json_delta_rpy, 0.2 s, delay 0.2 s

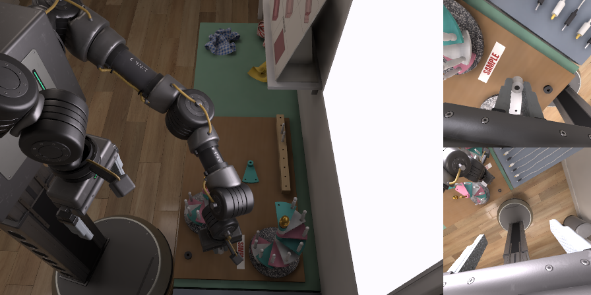R 369 -118 575, 0 0 -100, 0 -100 0, 110. L 535 18 101, 0 0 -100, -83 -56 0, 18. Base. Camera 651 -323 1140, -17 54 -82, 96 29 -1

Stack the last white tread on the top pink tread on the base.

{"left": {"position": {"x": -2.6, "y": -9.7, "z": 10.2}, "rotation": {"roll": -0.2, "pitch": -0.2, "yaw": -13.9}, "grip": 0.00}}
